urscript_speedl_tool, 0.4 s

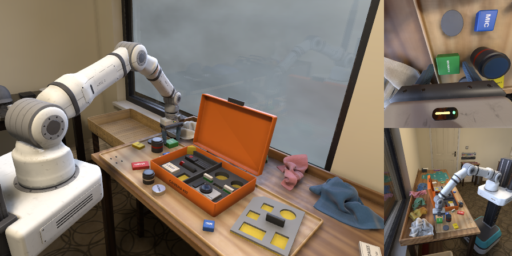R -76 603 1254, 0 100 0, -77 0 -64, 73. Camera 645, 2 39 92, 100 -5 0

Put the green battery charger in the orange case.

speedl(in_tool([-0.001, -0.001, 0.015, 0.00, 0.00, 0.00]), a=5)
rq_move(178)
